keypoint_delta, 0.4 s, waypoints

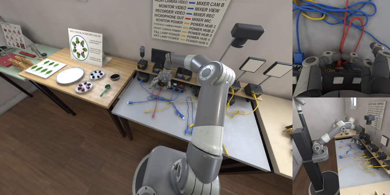R 133 676 642, -17 98 -11, -96 -14 24, 0, tips 0 -12 159, 30 94 176, 0 8 161, -30 95 176. Base. Head 16 52. Camera 701, 0 79 62, 100 0 0

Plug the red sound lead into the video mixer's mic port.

R504498511502500503502500502t500522483i500500500m500467472r500500500 B500500500 E500500
